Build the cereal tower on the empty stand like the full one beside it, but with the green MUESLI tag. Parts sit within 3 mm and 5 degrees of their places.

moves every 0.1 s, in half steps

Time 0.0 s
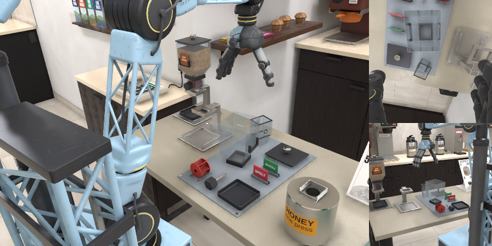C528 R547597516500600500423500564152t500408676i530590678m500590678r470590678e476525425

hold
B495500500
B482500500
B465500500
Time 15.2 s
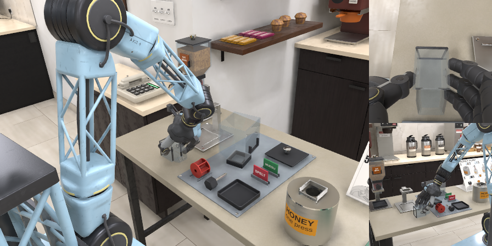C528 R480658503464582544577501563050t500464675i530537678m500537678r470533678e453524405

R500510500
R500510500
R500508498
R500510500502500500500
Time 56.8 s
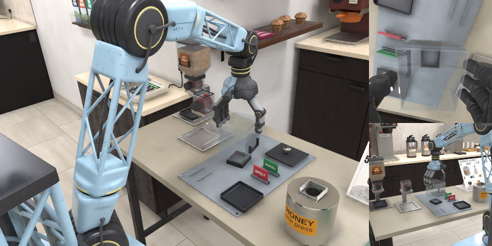C528 R539633496500600500419500558110t500430676i530562678m500563678r470563678e473528409

R500514500t500507500i500495500m500496500r500491500
Rt500508500i500501500m500496500r500496500
Rt500509500m500496500r500497500
Rt500504500i500496500m500497500r500497500
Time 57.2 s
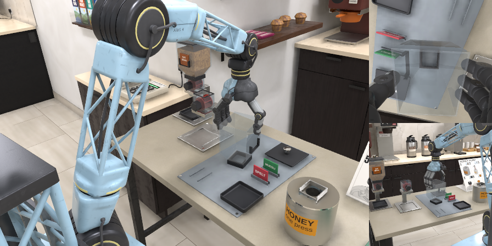C528 R540634496500600500419500558101t500435676i530561678m500559678r470559678e473528410

Rt500511501i500490500m500493500r500492500
Rt500517501i500487500m500489500r500488500
hold
Rt500521499i500486499m500486499r500485499
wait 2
R500478500500506500500
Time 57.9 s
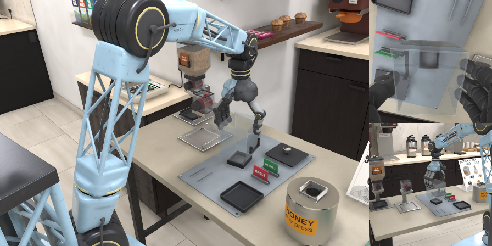C528 R539634496500600500419500558099t500435676i530557678m500557678r470557678e473528410

R500454500500512500500
R496434504500522500500
R493426509500532500500
R490426515500538500500
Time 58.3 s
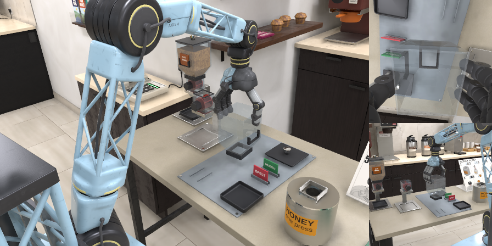C528 R539623497500600501428500570099t500435676i530557678m500557678r470557678e470527409

R490428517500540500500
R487434521500540500500
R485436522500538500500
R483440526500538502500
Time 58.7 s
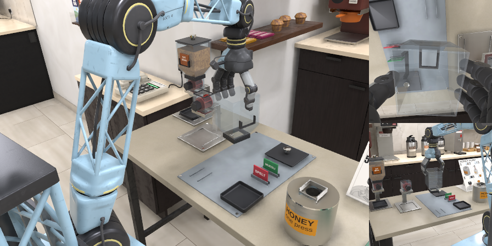C528 R536609501500600501451500587099t500435676i530557678m500557678r470557678e467527409

R483442528500540502500
R484446530500540500500
R482448530500538500500
R480450534500538500500
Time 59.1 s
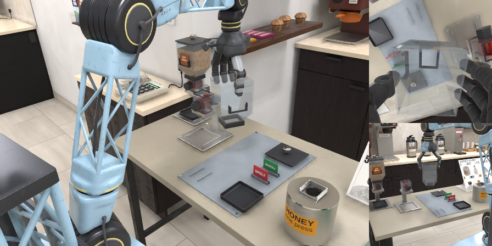C528 R532598507500600501477500597099t500435676i530557678m500557678r470557678e467527412

R480454536500540500500
R477454538500540500500
R477456538500538500500
R477458540500538500500
